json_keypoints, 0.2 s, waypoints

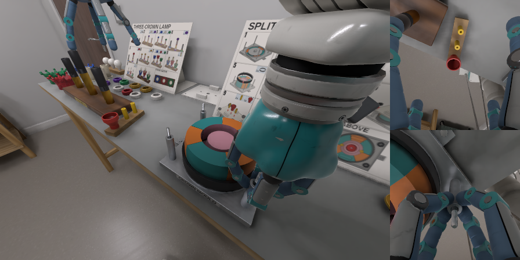R 272 -47 74, 1 -1 -100, -96 29 -1, 8, tips 0 -11 122, 11 0 122, 0 11 122, -11 0 122. L 504 313 219, 0 -1 -100, 74 -67 0, 126, tips 0 73 123, 73 0 123, 0 -72 124, -73 0 123. Base. Head 11 38. Camera 161 17 249, 77 16 -62, 20 -98 0
{"right": {"points": [270.5, -45.7, 194.5, 285.2, -51.6, 74.7, 258.0, -43.4, 74.3], "thumb": [0.0, -10.7, 121.8], "index": [10.7, 0.0, 122.0], "middle": [0.0, 11.1, 122.2], "ring": [-11.5, 0.0, 121.9]}, "left": {"points": [504.3, 314.0, 338.8, 558.2, 264.3, 218.9, 449.6, 362.1, 218.6], "thumb": [0.0, 73.0, 123.4], "index": [72.7, 0.0, 123.0], "middle": [0.0, -72.0, 123.5], "ring": [-72.9, 0.0, 123.1]}, "base": [0.0, 0.0, 0.000], "head": [0.200, 0.667]}

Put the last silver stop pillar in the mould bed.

{"right": {"points": [270.5, -45.6, 193.5, 285.2, -51.6, 73.7, 257.8, -43.4, 73.3], "thumb": [0.0, -11.9, 121.9], "index": [11.9, 0.0, 122.1], "middle": [0.0, 12.2, 122.3], "ring": [-12.6, 0.0, 122.0]}, "left": {"points": [504.4, 314.0, 338.6, 558.3, 264.3, 218.8, 449.7, 362.0, 218.5], "thumb": [0.0, 72.9, 123.5], "index": [72.1, 0.0, 123.3], "middle": [0.0, -72.9, 123.2], "ring": [-72.8, 0.0, 123.3]}, "base": [0.2, 0.0, 0.000]}
